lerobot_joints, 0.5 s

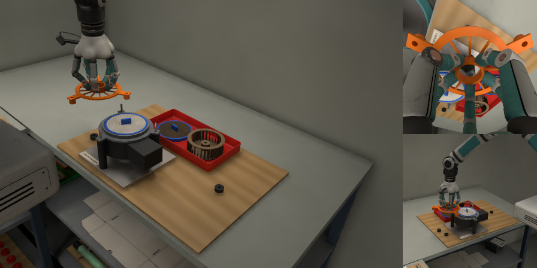R joints -29 40 95 0 44 59, 560 281 201, 1 0 -100, 87 -49 0, 38, tips 0 -27 146, 25 -8 146, 16 21 146, -16 22 146, -25 -8 146. Torso joints 849. Base. Camera -59 -485 652, 71 46 -53, 58 -81 7
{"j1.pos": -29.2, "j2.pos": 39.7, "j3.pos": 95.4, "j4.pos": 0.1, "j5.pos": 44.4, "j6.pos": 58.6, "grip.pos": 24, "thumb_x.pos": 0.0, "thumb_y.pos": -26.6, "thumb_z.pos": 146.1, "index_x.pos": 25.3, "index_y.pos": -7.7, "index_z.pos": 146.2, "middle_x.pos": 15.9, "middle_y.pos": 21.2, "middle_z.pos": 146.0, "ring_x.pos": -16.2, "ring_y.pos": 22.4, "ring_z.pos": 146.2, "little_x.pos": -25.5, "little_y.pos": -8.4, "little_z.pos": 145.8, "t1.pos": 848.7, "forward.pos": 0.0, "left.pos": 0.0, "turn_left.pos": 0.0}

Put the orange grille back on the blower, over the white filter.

{"j1.pos": -19.1, "j2.pos": 33.1, "j3.pos": 108.0, "j4.pos": -0.2, "j5.pos": 38.6, "j6.pos": 48.9, "grip.pos": 15, "thumb_x.pos": 0.0, "thumb_y.pos": -14.6, "thumb_z.pos": 140.8, "index_x.pos": 8.3, "index_y.pos": -3.7, "index_z.pos": 138.2, "middle_x.pos": 5.4, "middle_y.pos": 8.0, "middle_z.pos": 137.8, "ring_x.pos": -5.8, "ring_y.pos": 8.1, "ring_z.pos": 138.0, "little_x.pos": -9.5, "little_y.pos": -3.2, "little_z.pos": 137.7, "t1.pos": 848.6, "forward.pos": 0.0, "left.pos": 0.0, "turn_left.pos": 0.0}
